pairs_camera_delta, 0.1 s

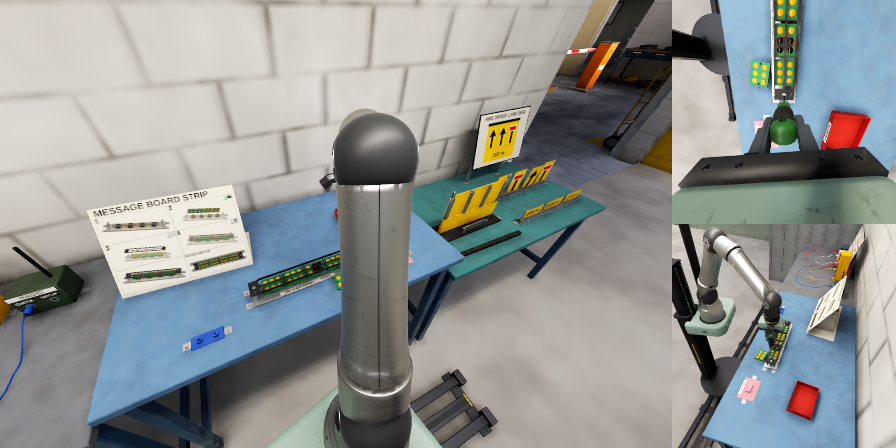R 47 -26 767, -1 76 65, -52 -56 64, 31. Base. Camera 713, 0 -75 -66

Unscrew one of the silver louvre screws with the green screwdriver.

position x=+0 y=+0 z=+0 rotation rx=+0.0 ry=+21.8 rz=+18.3 grip=-9 | base forward=+0 left=+0 turn_left=+0.0
